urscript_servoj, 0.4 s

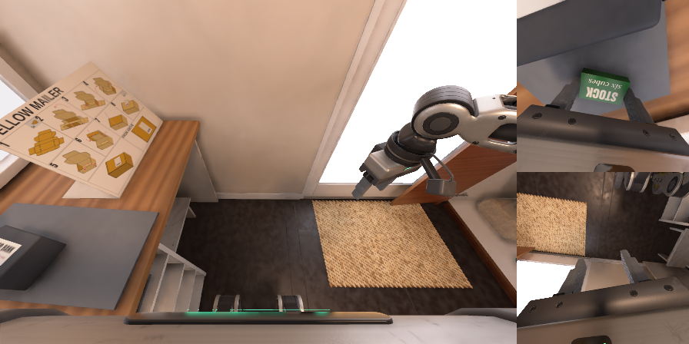R joints 93 71 -101 127 86 -83 36, 340 -271 954, -1 0 -100, -34 94 0, 61. L joints 96 87 -143 49 126 -51 -1, 242 730 827, 6 7 -100, -75 66 0, 73. Torso joints 443. Base. Head 0 52. Camera 115 0 1309, 62 0 -79, 0 -100 0
servoj([1.6258, 1.2347, -1.7642, 2.2150, 1.5049, -1.4535, 0.6362]) # right
rq_move(114) # right
servoj([1.6776, 1.5151, -2.5030, 0.8570, 2.1929, -0.8947, -0.0099]) # left
rq_move(85) # left
set_torso([0.443])
set_base([0.000, 0.000, 0.0000])
set_head([-0.0007, 0.9068])

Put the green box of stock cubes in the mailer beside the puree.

servoj([1.6212, 1.2342, -1.7673, 2.2136, 1.4995, -1.4483, 0.6359]) # right
servoj([1.8191, 1.7479, -2.0538, 1.1128, 1.6249, -1.2475, 0.1612]) # left
rq_move(89) # left
set_torso([0.445])
set_base([0.000, 0.000, 0.0001])
